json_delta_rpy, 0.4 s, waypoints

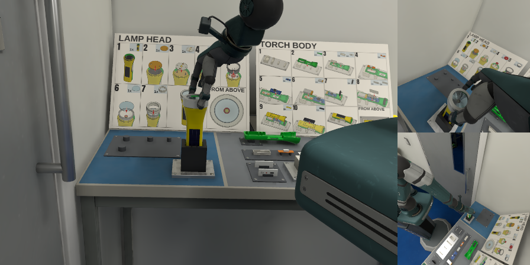R 533 109 174, 8 31 -95, 97 -23 1, 41, tips 15 8 124, 15 84 126, 7 44 63. Camera -135 470 372, 82 -45 -34, -47 -88 4

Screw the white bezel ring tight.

{"arm": {"position": {"x": -0.2, "y": 3.5, "z": 0.8}, "rotation": {"roll": -29.0, "pitch": 6.2, "yaw": 38.4}, "grip": 0.42, "thumb": {"thumb_x": 0.0, "thumb_y": 0.4, "thumb_z": 0.0}, "index": {"index_x": 0.0, "index_y": 0.5, "index_z": 0.0}, "middle": {"middle_x": 0.0, "middle_y": -0.6, "middle_z": 9.5}}}
